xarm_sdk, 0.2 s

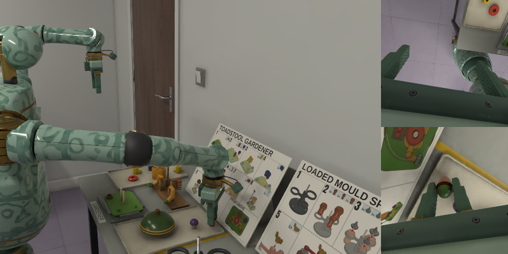R 641 -242 43, 1 1 -100, -66 -75 -1, 26. L 379 414 367, 1 0 -100, 0 -100 0, 110. Base. Camera 194 -1164 654, 35 89 -29, 93 -37 1
right.set_servo_cartesian([640.6, -242.1, 42.9, -179.4, -0.2, -41.5])
right.set_gripper_position(201)
left.set_servo_cartesian([379.3, 413.6, 367.3, -180.0, -0.4, 0.1])
left.set_gripper_position(850)
base.move(0.0, 0.0, 0.0)

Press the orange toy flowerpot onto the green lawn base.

right.set_servo_cartesian([617.1, -225.4, 76.2, -179.6, 0.0, -41.0])
right.set_gripper_position(126)
left.set_servo_cartesian([378.7, 413.8, 367.5, -180.0, -0.4, 0.1])
base.move(0.0, 0.1, 0.0)
